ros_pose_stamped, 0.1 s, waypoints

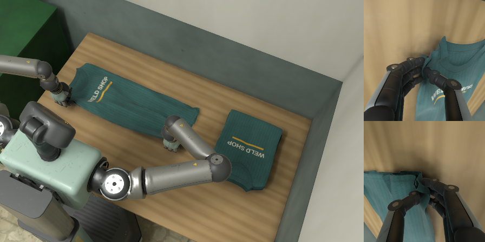R 456 -292 35, 25 0 -97, -97 0 -25, 1, tips 0 -7 143, 23 3 144, 0 12 147, -23 5 145. L 448 284 37, 26 -1 -97, 97 0 26, 1, tips 0 6 142, 23 -8 145, 0 -13 146, -23 -8 144. Base. Camera -246 -539 1671, 45 14 -88, 41 -91 6
right_pose: {position: {x: 0.4560, y: -0.2921, z: 0.0349}, orientation: {x: -0.702, y: 0.701, z: -0.092, w: 0.089}}
right_gripper: {position: 0.0015}
right_thumb: {thumb_x: 0.0000, thumb_y: -0.0069, thumb_z: 0.1434}
right_index: {index_x: 0.0230, index_y: 0.0028, index_z: 0.1444}
right_middle: {middle_x: 0.0000, middle_y: 0.0122, middle_z: 0.1474}
right_ring: {ring_x: -0.0230, ring_y: 0.0051, ring_z: 0.1451}
left_pose: {position: {x: 0.4477, y: 0.2836, z: 0.0369}, orientation: {x: 0.702, y: 0.700, z: 0.089, w: 0.093}}
left_gripper: {position: 0.0013}
left_thumb: {thumb_x: 0.0000, thumb_y: 0.0064, thumb_z: 0.1422}
left_index: {index_x: 0.0230, index_y: -0.0077, index_z: 0.1449}
left_middle: {middle_x: 0.0000, middle_y: -0.0125, middle_z: 0.1464}
left_ring: {ring_x: -0.0230, ring_y: -0.0078, ring_z: 0.1444}
base: {forward: 0.0000, left: 0.0000, turn_left: 0.000}

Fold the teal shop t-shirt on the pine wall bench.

right_pose: {position: {x: 0.4490, y: -0.2924, z: 0.0342}, orientation: {x: -0.702, y: 0.701, z: -0.091, w: 0.085}}
right_gripper: {position: 0.0000}
right_thumb: {thumb_x: 0.0000, thumb_y: 0.0012, thumb_z: 0.1391}
right_index: {index_x: 0.0230, index_y: 0.0028, index_z: 0.1443}
right_middle: {middle_x: 0.0000, middle_y: 0.0025, middle_z: 0.1441}
right_ring: {ring_x: -0.0230, ring_y: 0.0025, ring_z: 0.1441}
left_pose: {position: {x: 0.4420, y: 0.2837, z: 0.0362}, orientation: {x: 0.703, y: 0.700, z: 0.089, w: 0.089}}
left_gripper: {position: 0.0000}
left_thumb: {thumb_x: 0.0000, thumb_y: 0.0016, thumb_z: 0.1399}
left_index: {index_x: 0.0230, index_y: -0.0063, index_z: 0.1442}
left_middle: {middle_x: 0.0000, middle_y: -0.0054, middle_z: 0.1438}
left_ring: {ring_x: -0.0230, ring_y: -0.0073, ring_z: 0.1440}
base: {forward: -0.0002, left: -0.0002, turn_left: 0.000}
